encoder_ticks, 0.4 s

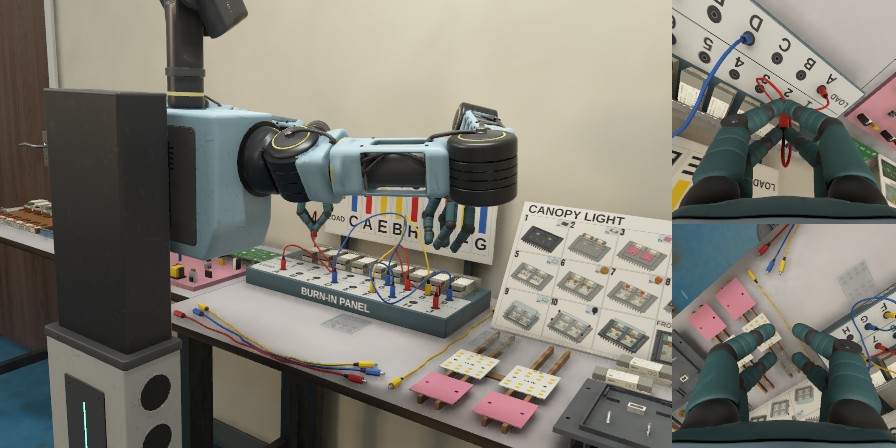R joints 122 85 -112 116 108 -102 -22, 357 -349 234, -17 13 -98, 57 82 0, 17, tips 19 -16 131, 19 16 131, -19 17 131, -19 -16 131. L joints 100 22 -102 84 93 -83 4, 530 80 172, 10 7 -99, -54 84 0, 0, tips 19 4 131, 19 -6 132, -19 -8 131, -19 7 131. Torso joints 701. Base. Camera -661 -820 504, 80 56 -22, 58 -81 3
3439,3010,771,3365,3282,885,1799,17,19,-16,131,19,16,131,-19,17,131,-19,-16,131,3183,2303,883,3008,3104,1106,2093,0,19,4,131,19,-6,132,-19,-8,131,-19,7,131,701,0,0,2048

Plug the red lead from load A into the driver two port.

3439,3011,771,3365,3282,885,1799,16,19,-16,131,19,16,131,-19,17,131,-19,-16,132,3159,2283,849,2977,3033,1146,2092,0,19,-20,115,19,31,105,-19,27,106,-19,-28,106,701,0,0,2048
